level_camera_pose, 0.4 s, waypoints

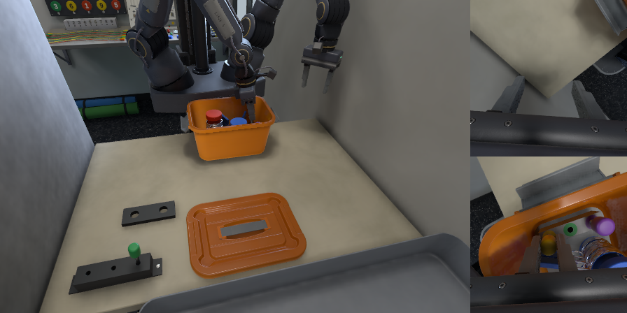R 67 457 783, 21 98 2, -6 3 -100, 20. L 273 350 793, -1 100 0, -82 0 58, 65. Base. Camera 557, 1 64 77, 100 -1 0
R517614446521598502494503400020 L568588448499600500418500558065 B500500500

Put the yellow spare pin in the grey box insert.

R517614446521598502494503400035
